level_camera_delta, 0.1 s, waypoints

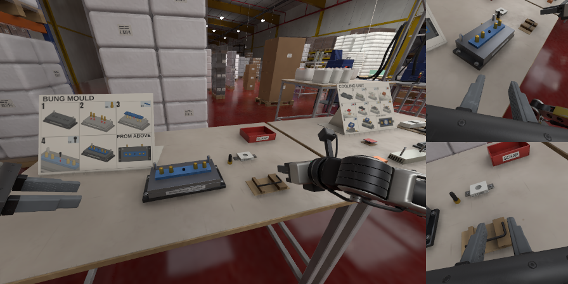R 225 281 383, -13 53 84, 99 0 15, 33. L -268 219 219, 63 56 53, 64 1 -77, 39. Base. Head -5 27. Camera 1220, 0 45 89, 100 0 0

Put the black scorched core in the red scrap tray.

R498501502499500500500 L499501501500499499500 B541503575 E496502
